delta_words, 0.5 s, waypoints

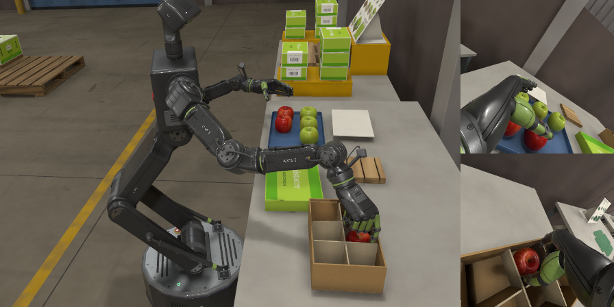R 304 756 869, -1 100 2, 60 2 -80, 47, tips 16 4 125, 14 86 125, 7 45 63, -10 43 56, -22 42 51. L 173 698 1702, 41 22 -88, -91 18 -38, 96, tips 15 12 123, 21 -106 124, 4 -106 125, -13 -107 122, -28 -104 102. Base. Camera 1693, -3 50 87, 100 5 0

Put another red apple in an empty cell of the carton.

R right 7 up 76 away 49 tipnear 5 ccw 6 tipright 5 close 2t499502500i501501500m500498511r500496509l500499507 L right 0 tipaway 0 B500500500
